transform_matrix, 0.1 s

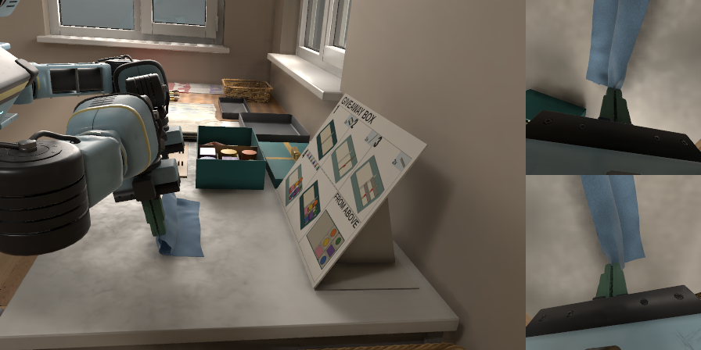R 490 -73 53, 21 1 -98, 98 -1 21, 2. L 493 145 55, 21 0 -98, -98 0 -21, 2. Base. Camera 552 -815 444, 15 92 -35, 99 -14 7
right matrix: 0.003 0.978 0.207 0.490 1.000 -0.005 0.012 -0.073 0.013 0.207 -0.978 0.053; gripper: 0.002
left matrix: 0.004 -0.977 0.212 0.493 -1.000 -0.004 0.001 0.145 0.000 -0.212 -0.977 0.055; gripper: 0.002
base: 0.000 0.000 0.000

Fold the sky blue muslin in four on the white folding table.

right matrix: 0.002 0.971 0.237 0.474 1.000 -0.006 0.015 -0.073 0.016 0.237 -0.971 0.042; gripper: 0.003
left matrix: 0.004 -0.973 0.231 0.476 -1.000 -0.003 0.005 0.144 -0.004 -0.231 -0.973 0.044; gripper: 0.003
